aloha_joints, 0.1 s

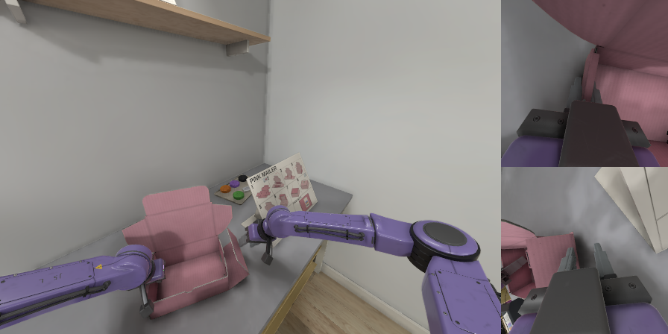R joints 103 55 70 109 -82 -50 73, 575 -145 859, 45 40 -80, 5 -91 -42, 37. L joints 121 39 47 111 -86 -62 95, 554 173 825, 44 3 -90, 6 -100 0, 13. Torso joints 640. Base. Camera 138 -28 1389, 87 -26 -43, -29 -96 0
[2.120, 0.672, 0.813, 1.941, -1.494, -1.080, 1.665, 0.14, 1.803, 0.959, 1.219, 1.897, -1.426, -0.875, 1.274, 0.39, 0.640, 0.000, 0.000, 0.000]

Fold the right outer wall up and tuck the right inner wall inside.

[2.116, 0.670, 0.806, 1.949, -1.539, -1.071, 1.696, 0.09, 1.836, 0.901, 1.222, 1.894, -1.413, -0.900, 1.339, 0.39, 0.640, 0.000, 0.000, 0.000]
